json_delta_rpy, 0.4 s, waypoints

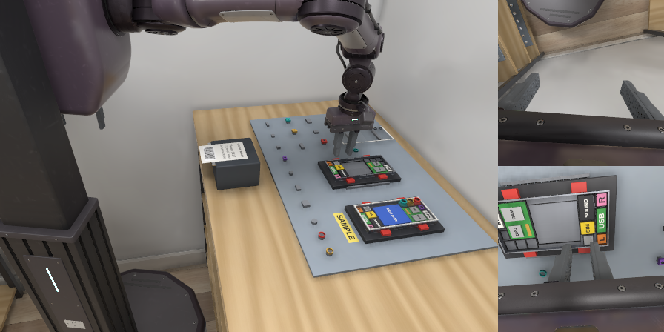R 206 -628 65, 0 -1 -100, -28 96 0, 24. L 281 122 51, 0 0 -100, 0 100 0, 110. Base. Camera -590 -437 588, 80 6 -60, 9 -100 2

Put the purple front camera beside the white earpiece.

{"right": {"position": {"x": 11.9, "y": 130.9, "z": -13.2}, "rotation": {"roll": 0.4, "pitch": 0.0, "yaw": 0.1}}, "left": {"position": {"x": 0.2, "y": -0.1, "z": 0.0}, "rotation": {"roll": -0.1, "pitch": -0.1, "yaw": 0.0}}, "base": {"forward": 0.1, "left": 0.0, "turn_left": 0.0}}
